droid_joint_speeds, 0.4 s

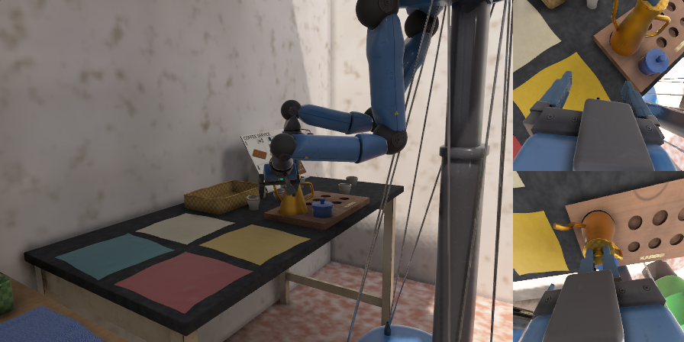R joints -44 20 84 0 -105 44, 426 112 974, 0 0 -100, 0 -100 0, 18. L joints 48 -13 109 42 -98 -91, 364 305 945, 45 -50 -74, -75 -67 0, 94. Torso joints 817. Base. Camera -350 1354 1255, 59 -78 -18, -80 -60 -3

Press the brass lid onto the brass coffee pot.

[0.00, -0.01, -0.03, 0.00, 0.04, 0.00, 0.99, 0.00, 0.00, 0.00, 0.00, 0.00, 0.00, 0.00, 0.000, 0.000, 0.000, 0.000]
